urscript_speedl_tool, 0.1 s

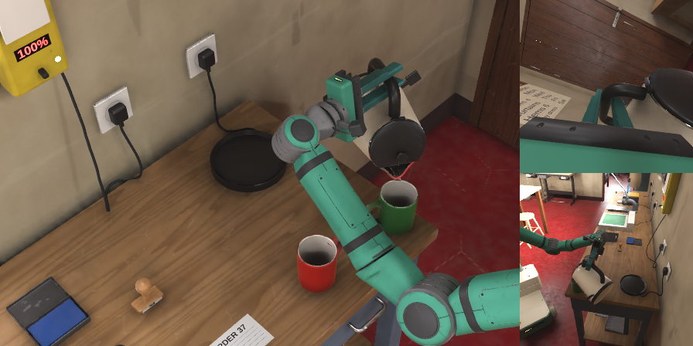R 228 1003 1156, 75 4 66, 12 97 -20, 23. Camera 1303, -3 74 67, 100 4 0

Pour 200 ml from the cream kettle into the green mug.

speedl(in_tool([0.008, -0.006, -0.009, 0.03, 0.00, 0.03]), a=5)
rq_move(253)
